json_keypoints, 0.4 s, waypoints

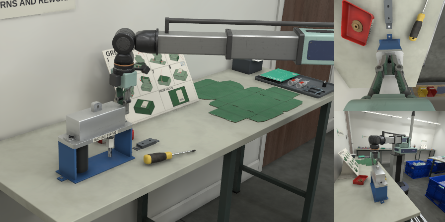R 610 -630 945, 0 0 -100, 0 100 0, 9. Camera 1678 520 1581, -69 -62 -38, -68 73 5
{"arm": {"points": [610.6, -629.4, 1065.5, 610.4, -644.6, 945.5, 610.4, -615.3, 945.4]}}

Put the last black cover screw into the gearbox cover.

{"arm": {"points": [610.6, -628.5, 1053.2, 610.4, -639.0, 933.2, 610.4, -619.0, 933.1]}}
